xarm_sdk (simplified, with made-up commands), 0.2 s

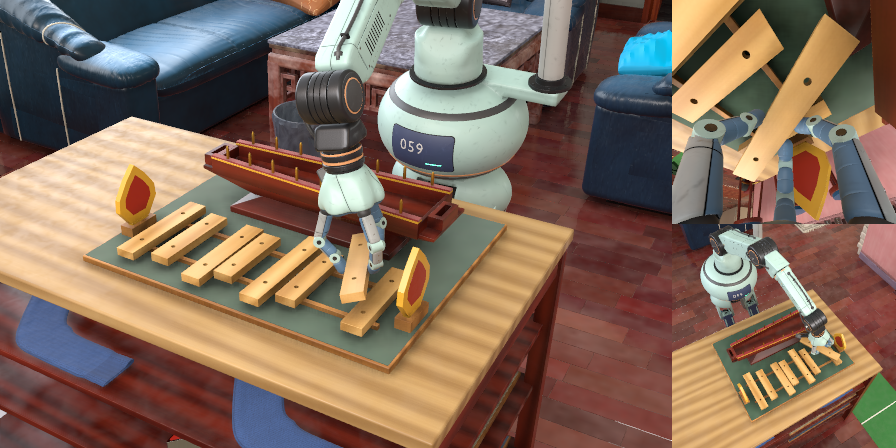R 639 182 69, 0 24 -97, -44 87 22, 33, tips 0 -32 147, 14 13 146, -18 13 145. Base. Camera 1544 682 711, -75 -45 -49, -52 85 1
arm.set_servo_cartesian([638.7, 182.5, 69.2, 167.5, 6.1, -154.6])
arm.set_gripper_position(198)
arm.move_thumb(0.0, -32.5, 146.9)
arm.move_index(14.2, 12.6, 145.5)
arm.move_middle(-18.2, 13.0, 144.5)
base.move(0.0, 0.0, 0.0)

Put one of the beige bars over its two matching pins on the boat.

arm.set_servo_cartesian([637.8, 182.9, 119.2, 167.5, 6.1, -154.6])
arm.set_gripper_position(106)
arm.move_thumb(0.0, -21.4, 143.9)
arm.move_index(7.4, 4.7, 141.7)
arm.move_middle(-14.4, 8.2, 142.7)
base.move(-0.1, 0.0, 0.0)
